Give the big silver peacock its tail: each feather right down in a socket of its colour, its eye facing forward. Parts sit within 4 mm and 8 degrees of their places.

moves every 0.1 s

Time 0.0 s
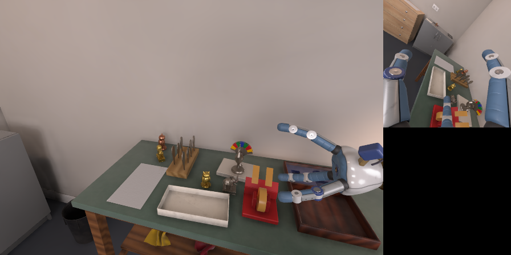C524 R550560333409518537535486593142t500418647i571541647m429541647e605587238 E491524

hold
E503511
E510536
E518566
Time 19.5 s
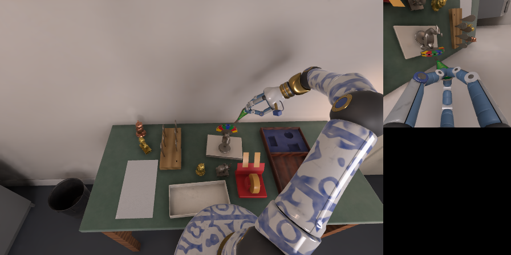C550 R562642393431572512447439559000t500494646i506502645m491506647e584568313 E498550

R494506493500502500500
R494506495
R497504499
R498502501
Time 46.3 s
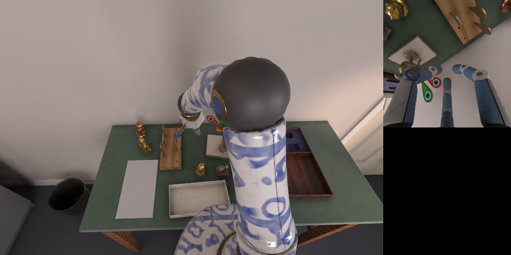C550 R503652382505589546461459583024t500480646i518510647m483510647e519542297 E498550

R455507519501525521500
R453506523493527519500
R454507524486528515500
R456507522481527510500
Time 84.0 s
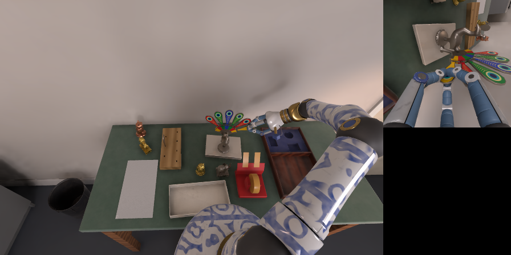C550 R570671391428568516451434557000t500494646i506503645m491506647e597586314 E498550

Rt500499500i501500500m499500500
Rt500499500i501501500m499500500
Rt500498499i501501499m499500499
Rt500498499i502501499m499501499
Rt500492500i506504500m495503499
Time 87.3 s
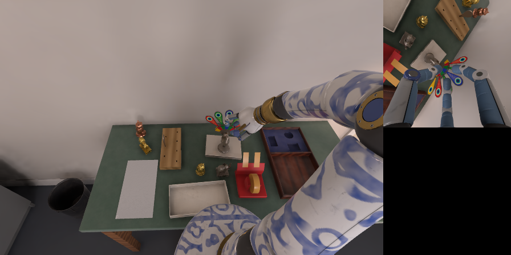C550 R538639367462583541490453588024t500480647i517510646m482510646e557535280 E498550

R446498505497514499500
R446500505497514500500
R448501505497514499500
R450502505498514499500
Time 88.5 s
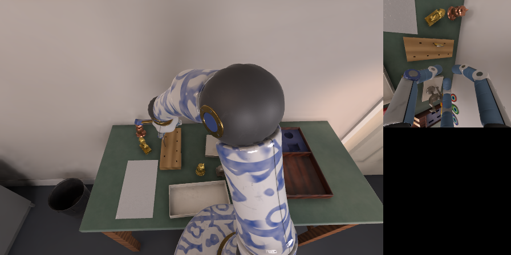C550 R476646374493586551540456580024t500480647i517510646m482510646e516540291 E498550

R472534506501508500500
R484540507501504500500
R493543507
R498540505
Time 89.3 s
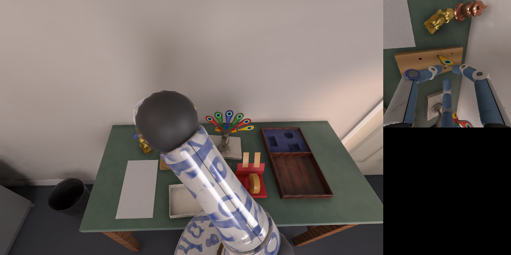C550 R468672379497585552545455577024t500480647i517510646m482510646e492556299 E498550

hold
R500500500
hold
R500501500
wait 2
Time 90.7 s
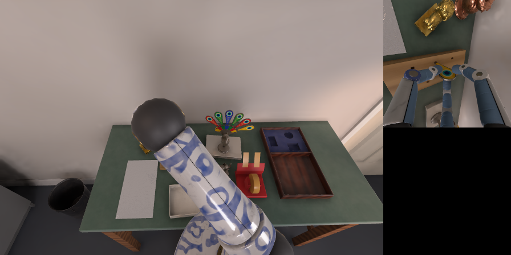C550 R467682386498585552548455575022t500481647i517509646m483510646e487565305 E498550

R500504503t500505500m504498500
R500502502t500505500i496498500m504498500
Rt500505500i496498500m504498500
Rt500505500i496498500m504497500
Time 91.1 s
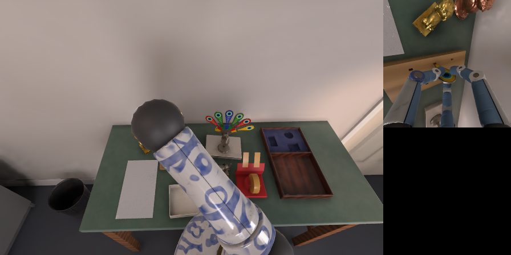C550 R467683387498585552548455575011t500488647i512507647m488507647e486567306 E498550

Rt500505500i496497500m504497500
Rt500505500i496497500m504497500
R500499499t500501500i495497500m500500499
R500493500i495498499m500500499
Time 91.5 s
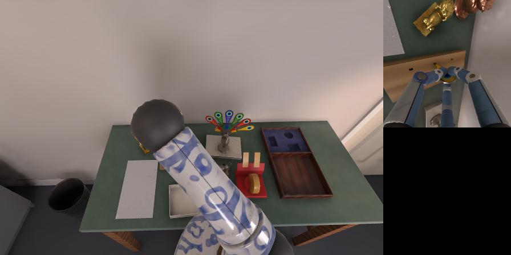C550 R467683386498585552548455575005t500491647i509504647m489507648e486567306 E498550

R500487500t500502499i498500499m503498499
R501481500t500510496i490495494m512493494
R501478500t500516491i482490487m521488487
R500478500t500520488i476487482m526485482e517485500
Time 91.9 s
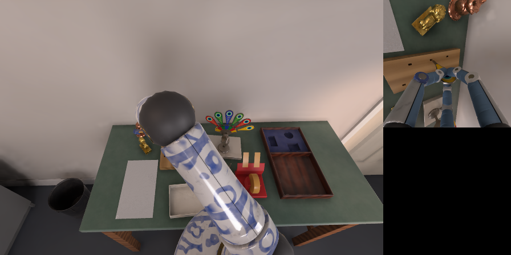C550 R467675386498585553548455575000t500494646i506503646m491506647e491561305 E498550

R500481500i478488482e515488500
R500489500i478488483m524485482e508494500
Re503498500
hold
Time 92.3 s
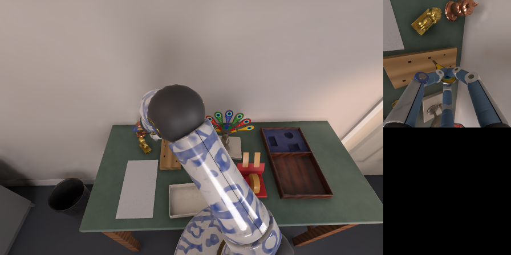C550 R467671386498585552548455575000t500494646i506503646m491506647e495558305 E498550

hold
R503488500500498499500
R506475500500497497500
R512464499499495494500
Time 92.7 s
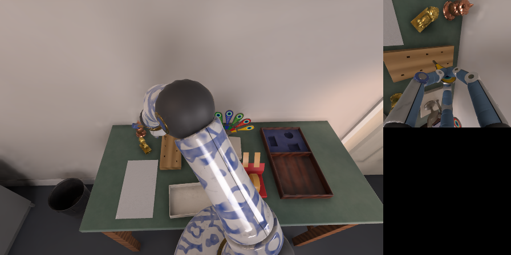C550 R469664386499585552544453577000t500494646i506503646m491506647e499555304 E498550

R516459498499492491500
R521461498499486486500
R525468497499481481500
R525482497498479478500
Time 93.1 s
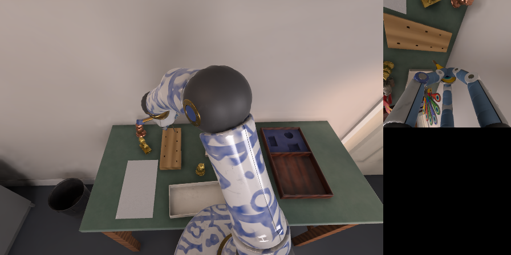C550 R478648385507585552513447584000t500494646i506503646m491506647e510546300 E498550

R524495497497479476500
R522504498493479476500
R520508498489480476500
R519511499485482477500
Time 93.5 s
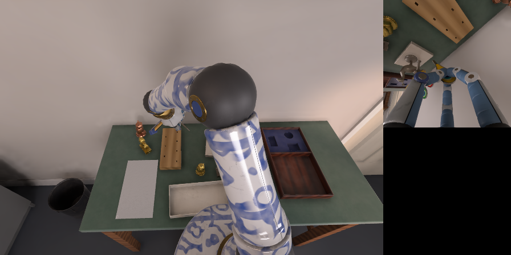C550 R488650384522586546469461587000t500494646i506503646m491506647e512547302 E498550

R518511499483483478500
R517512499481484480500
R516512500479485481500
R515513502477486482500
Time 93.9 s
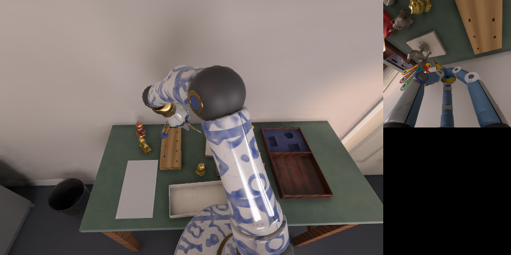C550 R496656383540588527443501582000t500494646i506503646m491506647e512553312 E498550

R515514506477487483500
R515516515477489485500
R514517524478491487500
R512518530482494490500
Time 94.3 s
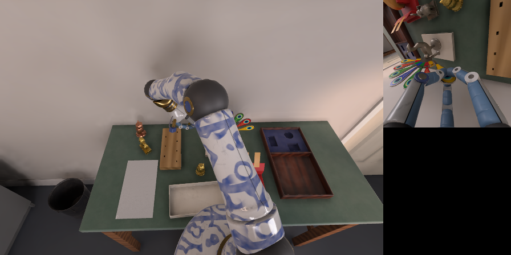C550 R502661389554584507436536568000t500494646i506503646m491506647e509570326 E498550

R512517530487496493500
R514513521493498496500
R515509510
R510504503500499500500
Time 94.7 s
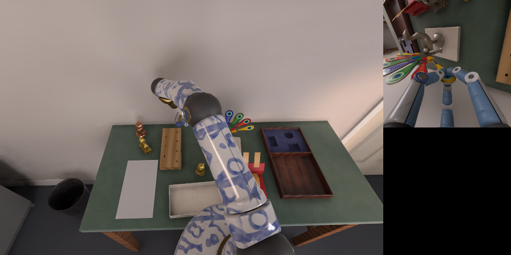C550 R508668398560580498437549560000t500494646i506503646m491506647e508586334 E498550

hold
hold
hold
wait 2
R501497499502501499500
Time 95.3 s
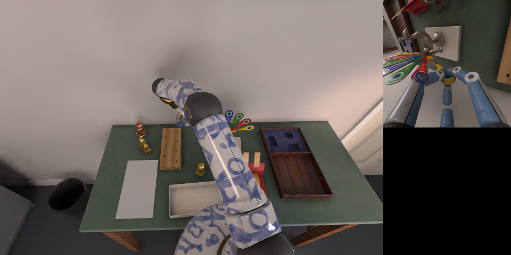C550 R509668398560580498436549559000t500494646i506503646m491506647e509585334 E498550

R503496497503501499500
R504498498
R504500500
R503502502
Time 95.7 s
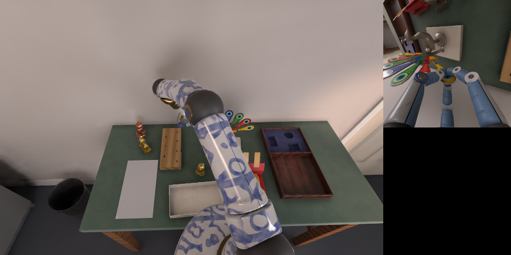C550 R510667397560580500437548561000t500494646i506503646m491506647e509583333 E498550

R503502502
R504502502
R504502501
R504502500
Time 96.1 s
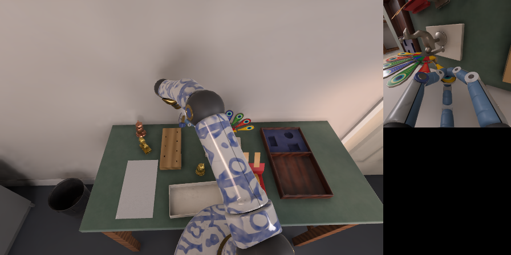C550 R511668398560580500437548561000t500494646i506503646m491506647e510584334 E498550

R504501499
R504501499
hold
hold
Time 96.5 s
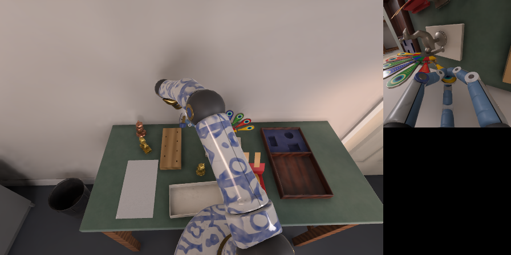C550 R512668398560580500437547561000t500494646i506503646m491507647e510583334 E498550

R500499500
R497498500501501500500
R497497499502501501500
R498497497503501502500
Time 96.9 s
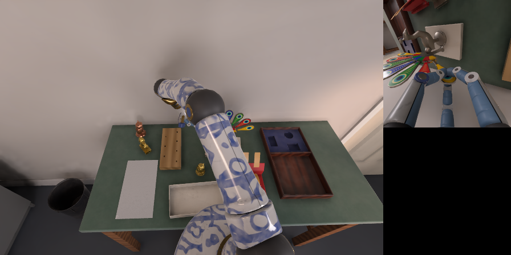C550 R511667398559580501437546563000t500494646i506503646m491506647e510583333 E498550

hold
hold
hold
hold
hold
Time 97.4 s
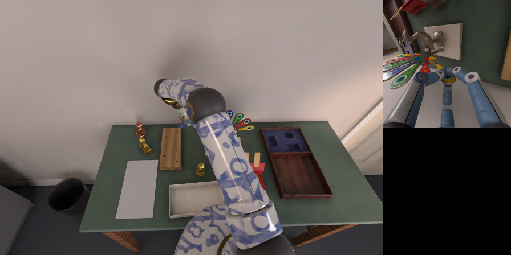C550 R511667397559581502437544564000t500494646i506503646m491506647e510581333 E498550

hold
R501501501500501499500
R502501502500501498500
R503502502500500498500
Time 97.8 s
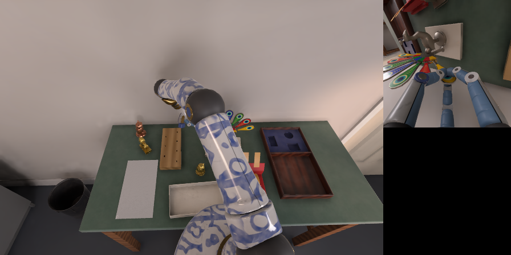C550 R511668398560580501438546564000t500494646i506503646m491506647e509582333 E498550

R503502502
R504502500
R505502499
hold
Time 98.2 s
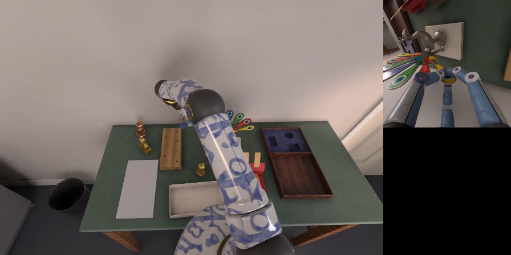C550 R512668398560580502438546564000t500494646i506503646m492507647e510582333 E498550

R505501500
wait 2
R501500500
R498499500
R497498499501500501500
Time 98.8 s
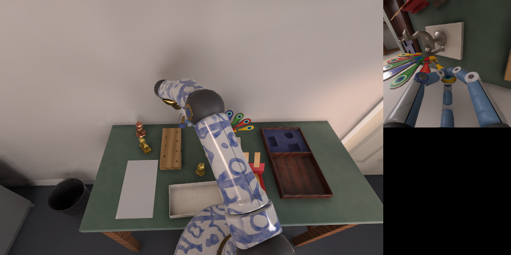C550 R511668398560580501438546564000t500494646i506503646m491507647e509583333 E498550

R497497498501500502500
R499497498
hold
hold
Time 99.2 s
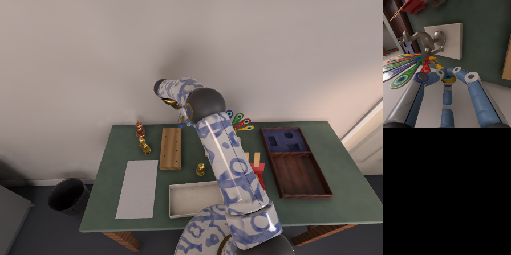C550 R511667397559581502437544564000t500494646i506503646m491507647e510581332 E498550

hold
hold
R500501500501500499500
R501501500501500498500
R502501501
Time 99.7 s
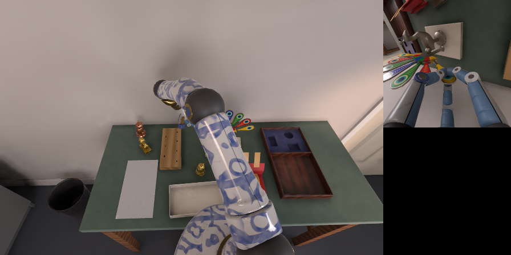C550 R511667397560580503438544565000t500494646i506503646m491507647e509581332 E498550

R503502501
R504502500
R504501499
R504501500
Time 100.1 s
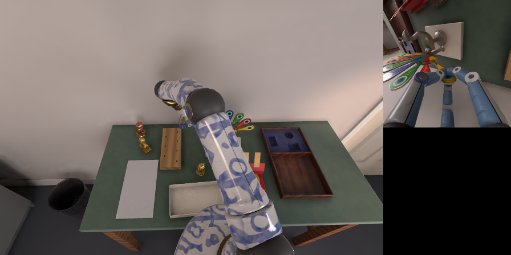C550 R512668398560580503438545565000t500494646i506503646m492507646e510581333 E498550

hold
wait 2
R500499500
R497498500500501500500
R496498500
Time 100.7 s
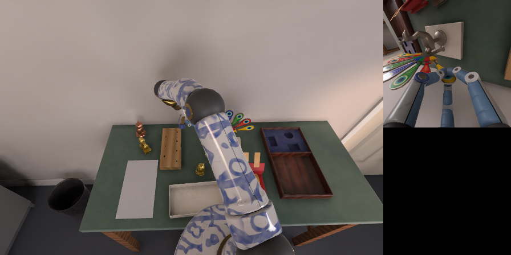C550 R511668398560580503438545565000t500494646i506503646m491507647e509582333 E498550

R497498499500501500500
hold
R501500500500501501500
hold
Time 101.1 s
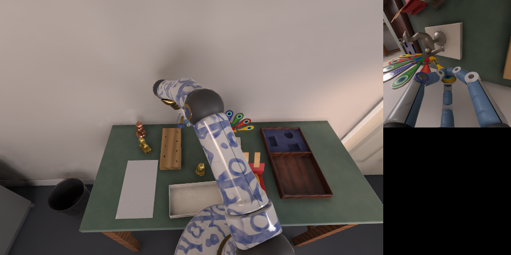C550 R511667397560580502439544566000t500494646i506503646m491507647e509582333 E498550

R500500500500500500500
hold
hold
R501500500500500499500
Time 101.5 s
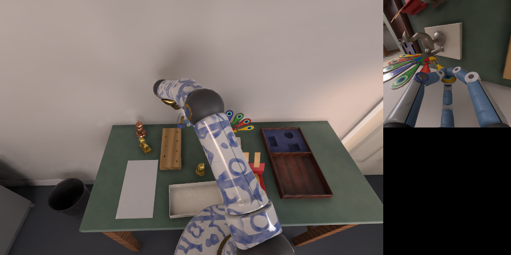C550 R511667397560580502439544566000t500494646i506503646m491507647e509582333 E498550

R501500501
R502501501
R503501501
R504501500
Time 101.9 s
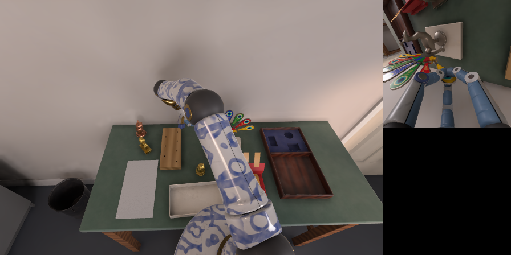C550 R512668398561579502440545566000t500494646i506503646m491507647e509582333 E498550

R504501500
R503501499
hold
hold
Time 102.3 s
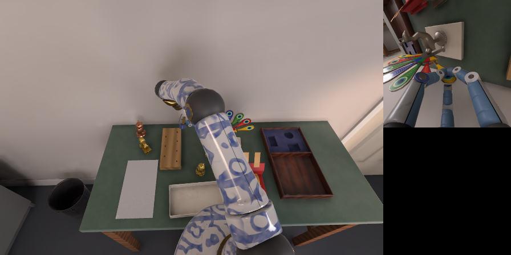C550 R513668398561579502439545566000t500494646i506503646m491507647e509582333 E498550

R501500500
hold
R504502500e505500502
R508503499
R510503499
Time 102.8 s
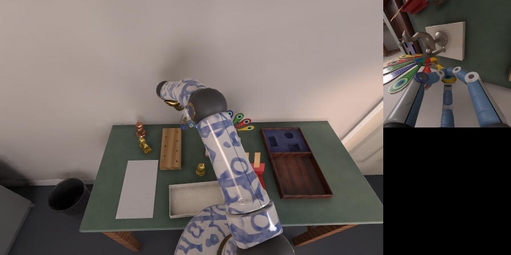C550 R514669398561580502439545566000t500494646i506503646m492507646e511582333 E498550

R510504499
R510505500
R510504500
R508502499
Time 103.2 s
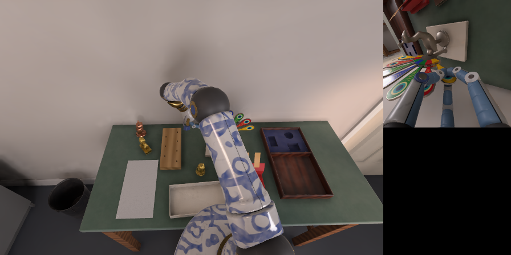C550 R517670397561580502439545566000t500495646i506503646m492507646e512581334 E498550

hold
R504501500500499500500
hold
hold
